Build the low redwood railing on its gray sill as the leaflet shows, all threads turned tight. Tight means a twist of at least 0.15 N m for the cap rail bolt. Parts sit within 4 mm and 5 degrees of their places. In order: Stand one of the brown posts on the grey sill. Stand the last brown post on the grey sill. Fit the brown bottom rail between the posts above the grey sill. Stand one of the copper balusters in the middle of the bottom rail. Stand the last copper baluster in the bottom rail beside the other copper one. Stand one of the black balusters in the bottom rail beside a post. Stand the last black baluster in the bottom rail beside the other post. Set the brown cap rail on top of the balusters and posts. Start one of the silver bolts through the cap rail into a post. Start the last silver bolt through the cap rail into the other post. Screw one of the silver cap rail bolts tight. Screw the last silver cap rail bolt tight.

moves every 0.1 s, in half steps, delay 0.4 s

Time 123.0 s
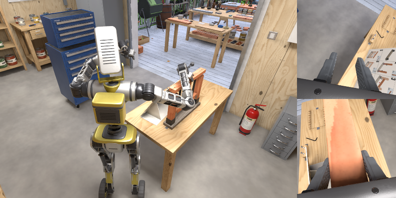C537 R591699580546574549573500432056e570694490 L468666613524574562593500464038e393658562

R498508500
hold
hold
hold
hold
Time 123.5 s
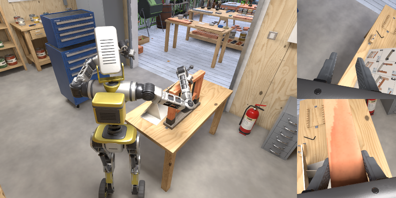C537 R591703580546574549573500432056e569696489 L468666613524574562593500465038e393658562

hold
hold
hold
hold
R500504500500498500524
hold
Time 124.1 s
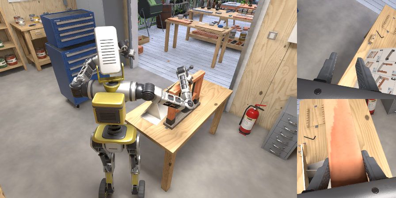C537 R591703580546574549573500432056e569696489 L468666613524574562593500465038e393658562

hold
hold
hold
hold
hold
hold
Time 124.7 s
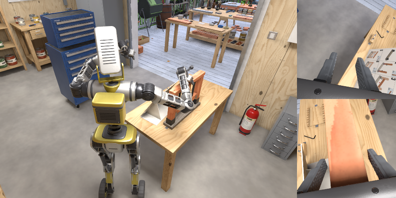C537 R591704580545574549574500433080e569696489 L468666613524574562593500465038e393658562

hold
R500502500
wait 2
R498492496
R491484491
R482474484
R476466476498498500500
R461462472498488498500
R447464471496476498500
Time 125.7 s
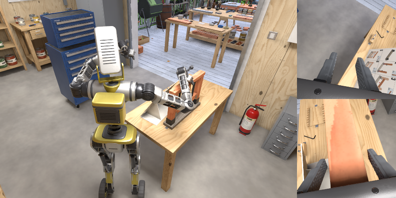C537 R591703579545574550574500433080e569696488 L468666613524574562593500464038e393658562

R431472475492462501500
R417480478490448501500
R407488479490438501500
R402494480488432499460e496512498
R400498480488430499460e502498496
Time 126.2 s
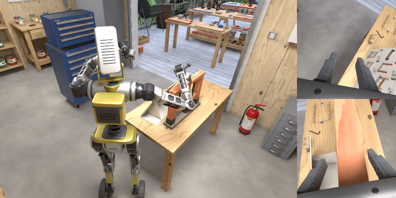C537 R580694572539575553582498443080e570695485 L468666613524574562593500464038e393658562

R399504478490430501469e507482489
R399516476490434501500
R401530474492438501500
R403542473496442500500
R405554473496446500500
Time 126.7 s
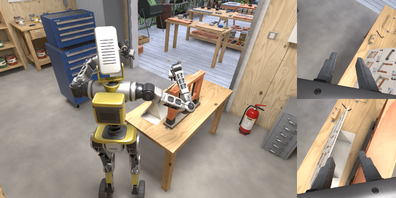C537 R554692566505581559600494500039e570694483 L468666613524574562593500465038e393658562

R407560471496450500500
R407560469498450500500
R407560469498450500500
R409560469498450500500
R409562469498450500500e485524512
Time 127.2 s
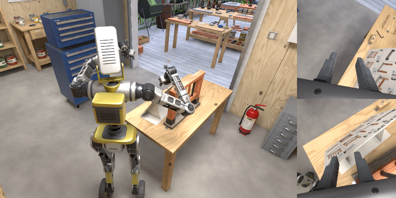C537 R527702559475584548585495553031e567700481 L468666613524574562593500465038e393658562

R409560469498450500500
R409560469498450500500
R411560469498450500500
R412560466498450500500
R412560466498450500500e451548535
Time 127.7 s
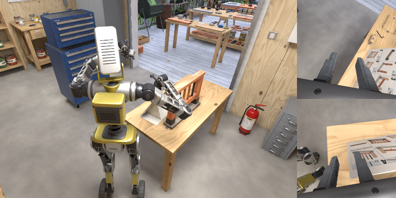C537 R502719550457585530551496586031e563706483 L468666613524574562593500465038e393658562

R412562466498450500500e443550536
R412560466498450498500e440546540
R412552466502450496500
R411544469505448491500
R409536469511446485500
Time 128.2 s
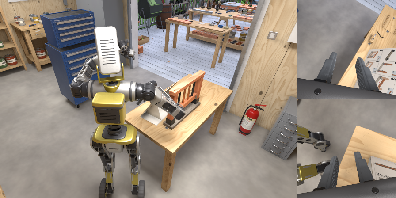C537 R477736541448585505506497600031e552718493 L468666613524574563594500465038e393658562

R407528471516442478500
R405520473520442476500
R403516473524442476500e394478603
R403514473524440476500e391450615
R407514477524442474500e380432604
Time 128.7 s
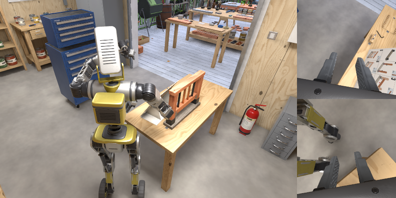C537 R452749532459590486456495590031e530726510 L468666613524574562594500465038e393658562

R416512480522448476500e380436572
R428510483518456482500e393454535
R448508487511468487500
R467504491507480491500
R483502496
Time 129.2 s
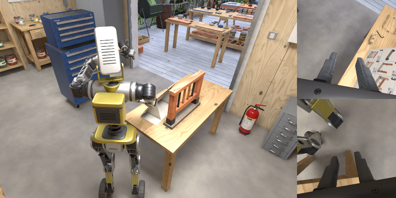C537 R426753526490599493414495551031e499714536 L468666613524574562594500465038e393658562

hold
hold
hold
B497500503
B487500513
